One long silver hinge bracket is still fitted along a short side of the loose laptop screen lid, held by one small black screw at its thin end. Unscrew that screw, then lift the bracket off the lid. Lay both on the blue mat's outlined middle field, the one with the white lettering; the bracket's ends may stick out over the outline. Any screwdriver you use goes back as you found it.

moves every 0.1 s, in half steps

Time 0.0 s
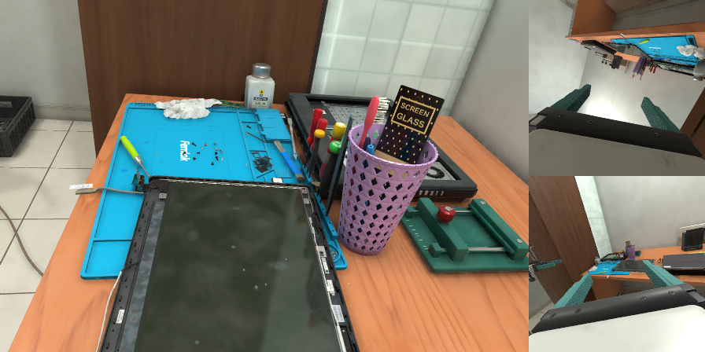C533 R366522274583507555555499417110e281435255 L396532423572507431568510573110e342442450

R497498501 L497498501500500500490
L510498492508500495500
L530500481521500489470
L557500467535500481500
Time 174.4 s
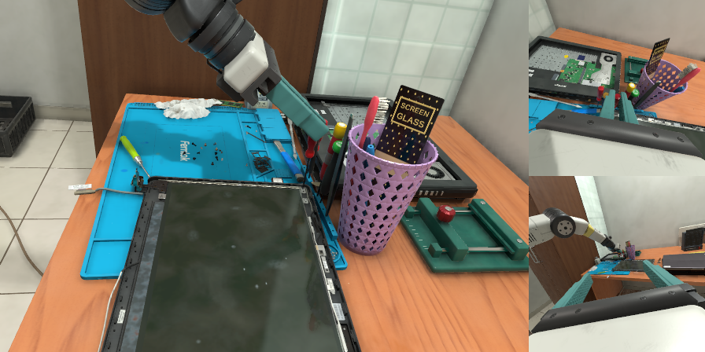C533 R365522274583507555555499417110e281435255 L524559374577563508510499401011e390483356

L493506500500460500500
L495506501500460500500
L496504500500460500500
L496504500500464500500
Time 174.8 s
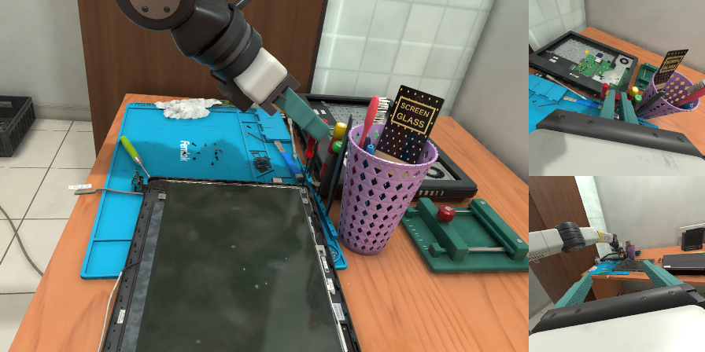C533 R365522274583507555555499417110e281435255 L524559374571563530539500408011e388501346

L495496501498478499500
L496488502498494499500
L497486501498516499500
L498488499500532500500
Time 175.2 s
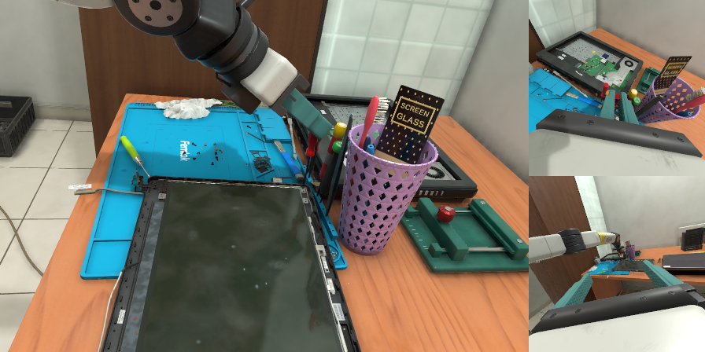C533 R365522274583507555555499417110e280435255 L524557374570563533543499410011e388502346

L496496500500538500500
L497498501500538500500e506430525
L496500500500540500500e512428554
L494500499500540500500e517430580
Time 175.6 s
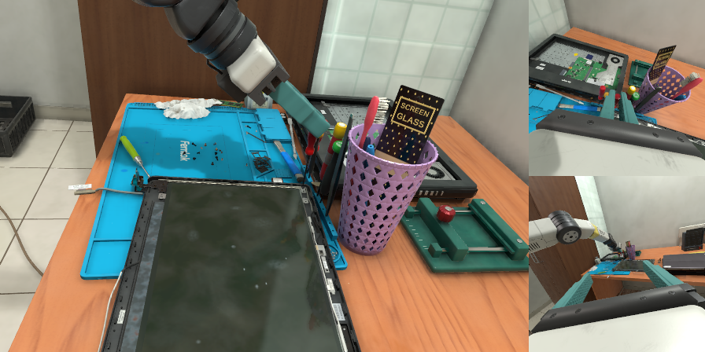C533 R365521274583507555555499417110e281435255 L524558374577563512516499401011e389485351

L495496497500542500500e518444598
L499494495502544501500e516468596
L498496496500548500500e515494591
L496496495500554500500e515520584
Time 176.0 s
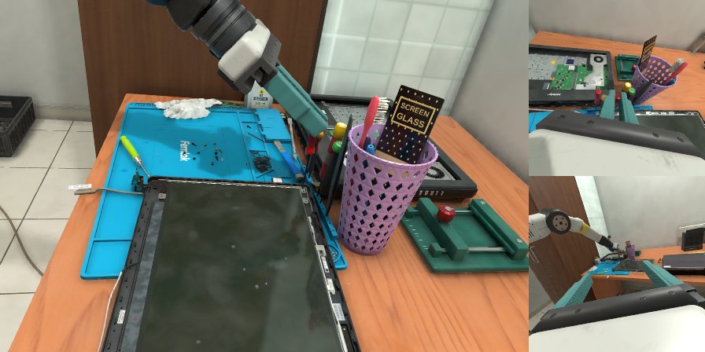C533 R365521274583507555555499417110e280435255 L524557373577563488485500401011e392476371

L496496495500552500500
L495500497500544500500
L494502499500534500500
L494500499500522500500
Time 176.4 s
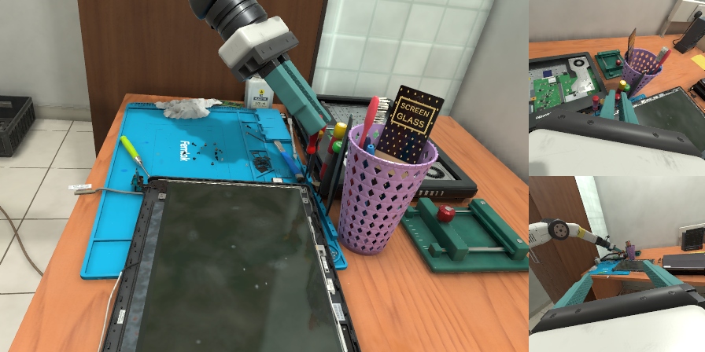C533 R366522274583507555555499417110e281435255 L524557372569563464454500411011e395484383

L494498499500512500500
hold
hold
hold
L496498500
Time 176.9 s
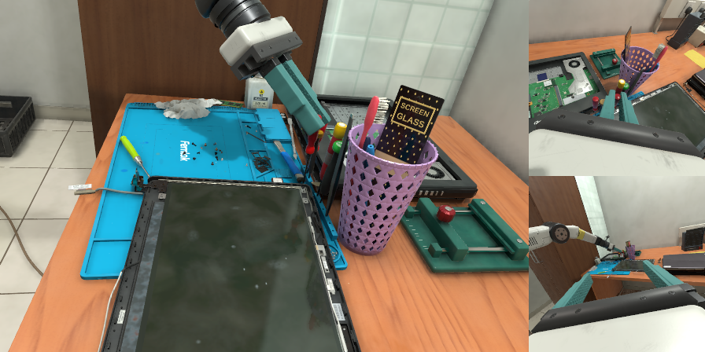C533 R366522274583507555555499417110e281435255 L524557372567563460449500414011e395487385

L496500500
L497508501
L497514501498498499500
L497510501498484499500
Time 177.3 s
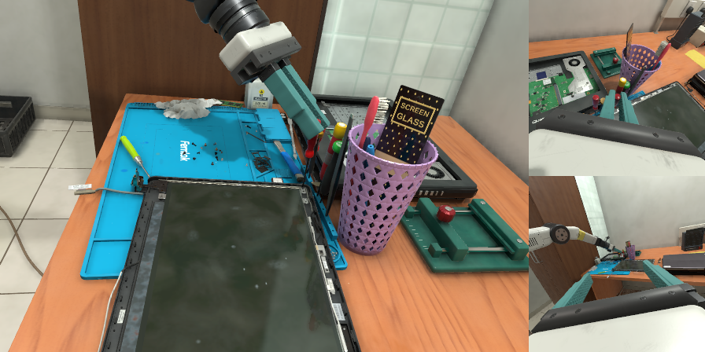C533 R365521274583507555555499417110e281435255 L524559372568562461451499413011e395488386

L497506501500470500500
L496506500500462500500
L496506500500460500500
L495506501499462502500
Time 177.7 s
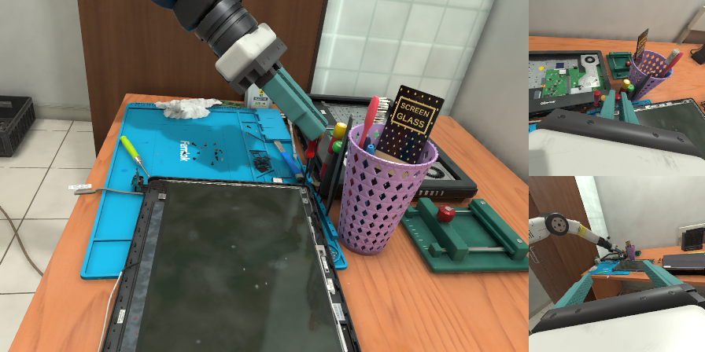C533 R365521274583507555555499417110e281435255 L524559372576562483477501403011e393478377

L496506502498462503500
L495508504496460502500
L493508503499460502500
L492510502500460500500
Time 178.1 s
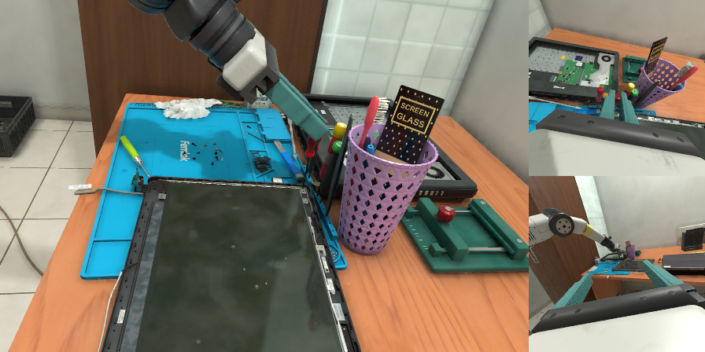C533 R365521274583507555555499417110e281435255 L524559373578563505506500400011e391479361

L492508502500460500500
L495508501499460502500
L496506502499460502500
L495506501500460500500
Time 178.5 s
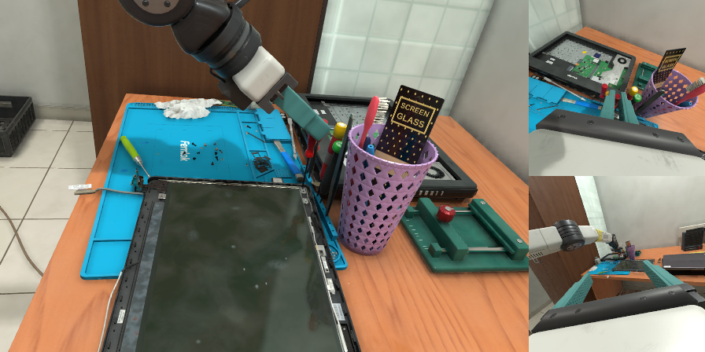C533 R365522274583507555555500417110e281435255 L524559374573563527535500406011e388497346

L493504500501464498500
L493498500499478497500
L497490501498494499500
L500486500497514501500
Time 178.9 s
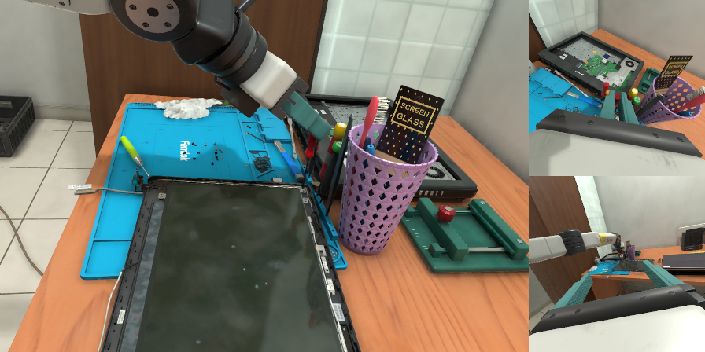C533 R365522274583507555555500417110e280435255 L524558373569563536546500411011e389504347

L499488502499532502500
L496494500500538500500
L496498500500538500500e506430525
L496500500500540500500e513428555
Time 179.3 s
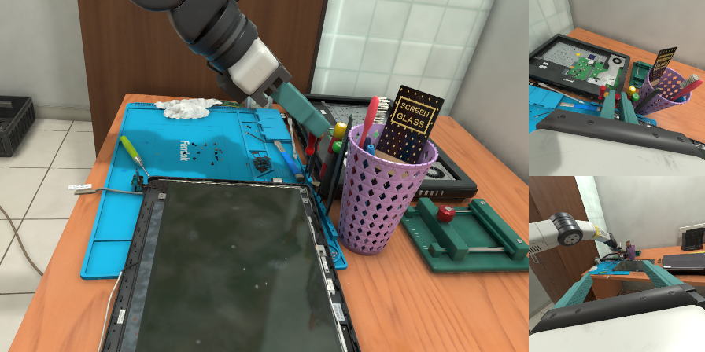C533 R365521274583507555555499417110e281435255 L524557373576563515520499402011e388490347

L496500500500542500500
L495498497500542500500
L496494495500542500500
L498494496500548500500
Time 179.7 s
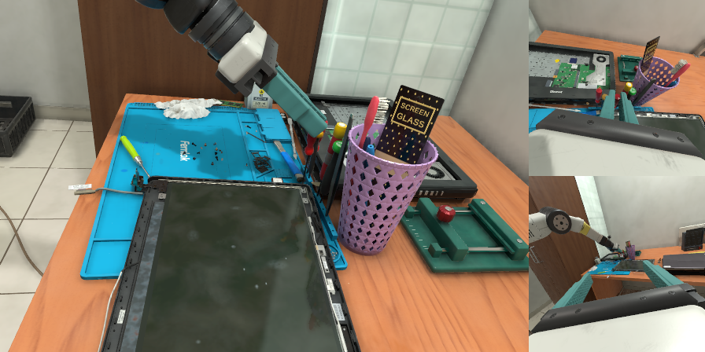C533 R365521274583507555555499417110e280435255 L524557373578563491489500401011e391476366

L498496496500554500500
L497498498500554500500
L495500497500544500500
L494502499500532500500
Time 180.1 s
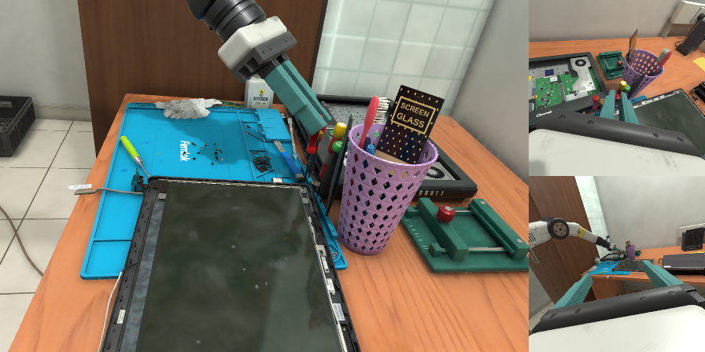C533 R366521274583507555555499417110e280435255 L524557372570562466456500410011e394482381

L494500499500522500500
L493500500500514500500
hold
L496498500
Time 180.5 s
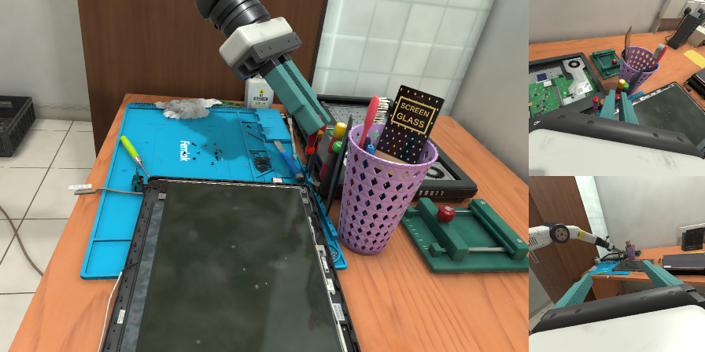C533 R366522274583507555555499417110e281435255 L524557372567563460449500414011e395487385

hold
hold
L498506499
L498514499500496500500
L497510501500484500500
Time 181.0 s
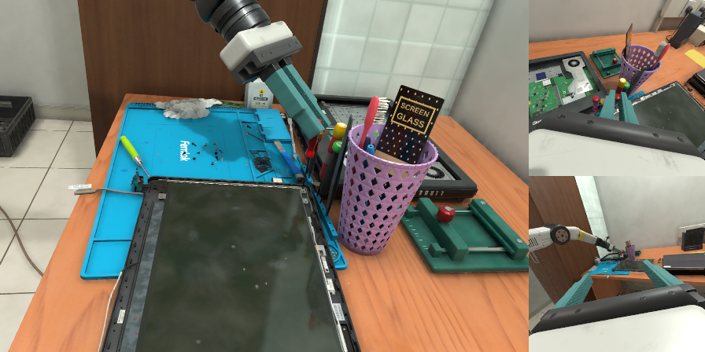C533 R366521274583507555555499417110e281435255 L524559372567563461450500414011e395488385

L497506501500470500500
L495506501500462500500e493460446
L495506501500460500500
L495506501499460502500
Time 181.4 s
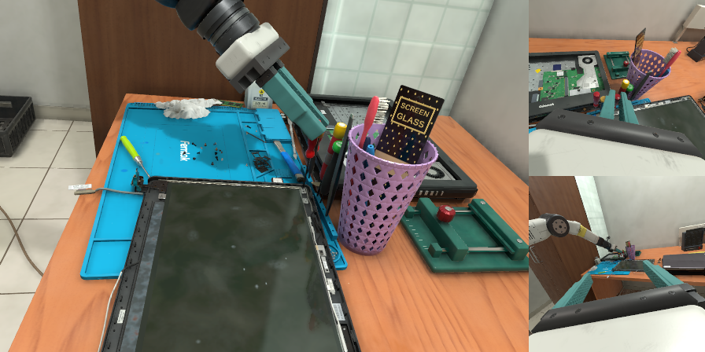C533 R365521274583507555555499417110e281435255 L524559372576562480473501404011e393479375

L495508501499460502500
L493508503497460501500
L492510505497462501500
L495508504498462503500
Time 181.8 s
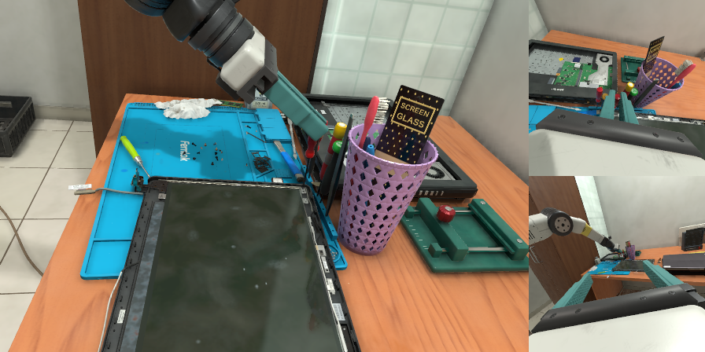C533 R365521274583507555555499417110e281435255 L524559373578562502502500400011e391479361

L493508503499462502500
L493508500500460500500
L495506501500460500500
L495506501500460500500
